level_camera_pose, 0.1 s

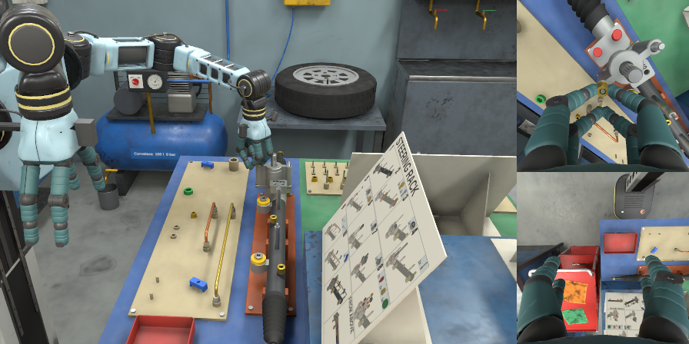R -252 346 549, 0 100 0, 6 0 100, 112, tips 19 -66 131, 19 66 131, -19 66 131, -19 -66 131. L -11 611 1190, 0 100 0, 72 0 -70, 8, tips 18 12 130, 19 -12 131, -19 -5 130, -19 4 130. Base. Camera 757, 0 47 88, 100 0 0
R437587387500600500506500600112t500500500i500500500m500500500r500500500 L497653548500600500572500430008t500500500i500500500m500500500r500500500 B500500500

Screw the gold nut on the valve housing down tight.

L496653549501600500554499416000t500469480i500543465m500538465r500462464
